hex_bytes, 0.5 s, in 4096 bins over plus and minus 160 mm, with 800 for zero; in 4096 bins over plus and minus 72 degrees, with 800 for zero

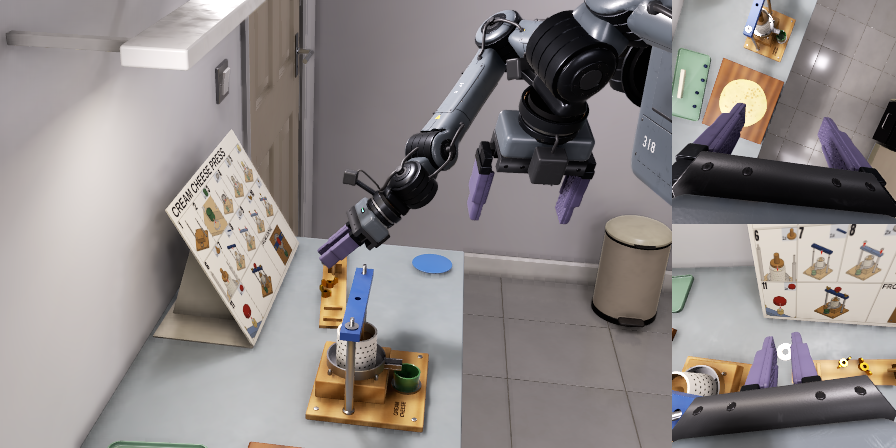R 5 748 1404, -74 67 -9, -12 1 99, 21. L 222 403 888, -6 94 35, 100 4 5, 94. Base. Camera 907, 1 44 90, 100 -3 0

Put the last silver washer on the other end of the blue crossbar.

9063BB4C17F4801808CDF800800800800800800000800800800
